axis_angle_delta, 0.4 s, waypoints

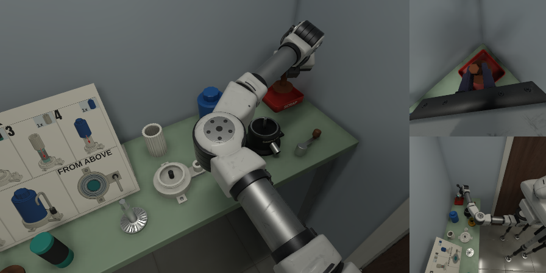R 799 -452 109, 45 -36 -82, -63 -78 -1, 20. Camera 349 152 601, 58 -35 -73, -58 -81 -7

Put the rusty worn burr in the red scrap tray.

position: 0.0 0.0 -1.2; rotation: -0.74 -0.62 -0.27 0.1; gripper: 0.0
